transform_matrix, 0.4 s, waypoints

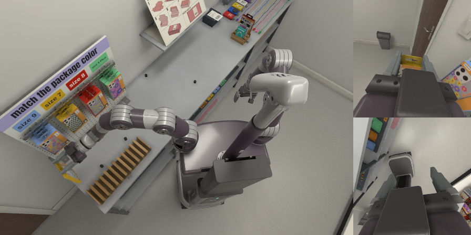R 345 -227 216, 0 0 -100, 0 -100 0, 94. L -8 791 370, -58 79 -19, 81 59 0, 55. Base. Camera -292 293 1435, 41 -7 -91, -11 -99 2
right matrix: 1.000 0.000 -0.002 0.345 0.000 -1.000 -0.003 -0.227 -0.002 0.003 -1.000 0.216; gripper: 0.094
left matrix: -0.115 0.805 -0.582 -0.008 0.154 0.593 0.790 0.791 0.981 0.001 -0.192 0.370; gripper: 0.055
base: 0.000 0.000 0.000

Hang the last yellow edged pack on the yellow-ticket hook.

right matrix: 1.000 0.000 -0.002 0.345 0.000 -1.000 -0.001 -0.228 -0.002 0.001 -1.000 0.215
left matrix: -0.013 0.998 -0.064 0.078 0.181 0.065 0.981 0.768 0.983 0.001 -0.182 0.388; gripper: 0.052
